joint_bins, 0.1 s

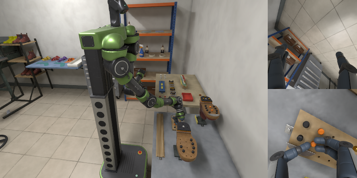R joints -41 30 43 -40 -83 -72, 521 74 774, 0 0 -100, -53 85 0, 8, tips 0 -13 129, 12 12 130, -12 13 130. L joints 79 -14 117 -28 -108 -33, 83 565 884, -2 48 -88, -70 -63 -33, 126, tips 0 75 145, 12 -74 147, -12 -74 147. Torso joints 698. Base. Camera 306 -954 1703, -16 86 -48, 99 16 -3

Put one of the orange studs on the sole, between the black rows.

128 128 128 128 128 128 1 128 128 128 128 127 128 128 127 128 128 128 128 128 128 128 255 128 128 128 128 128 128 128 128 128 128 128 128 128
